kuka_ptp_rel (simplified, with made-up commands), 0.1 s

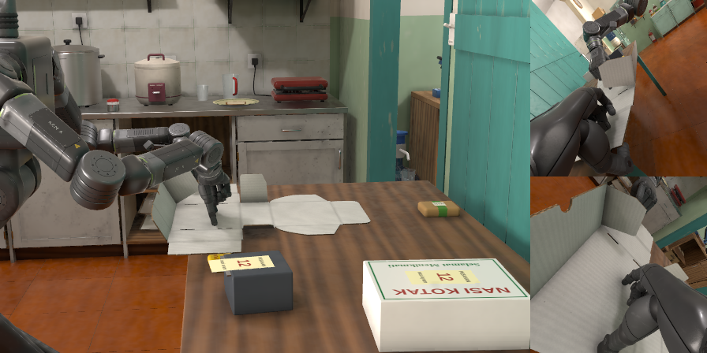R joints 50 24 -59 84 72 -63 -48, 483 -19 13, 15 1 -99, 1 100 1, 69, tips 12 -11 123, 12 102 124, 6 44 73, -10 41 65, -21 39 59. L joints 11 38 -4 85 102 -80 -83, 403 256 6, 10 -44 -89, -18 87 -46, 29, tips 16 -17 107, 16 -77 107, 6 -44 74, -10 -40 66, -22 -39 60. Torso joints 307. Base. Camera 505 -1779 543, 6 97 -24, 100 -7 -1

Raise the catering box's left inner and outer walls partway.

R: GRIP(64.7)
L: PTP_REL {A1 1.02, A2 0.47, A3 -0.08, A4 2.16, A5 0.30, A6 -0.54, A7 2.53}
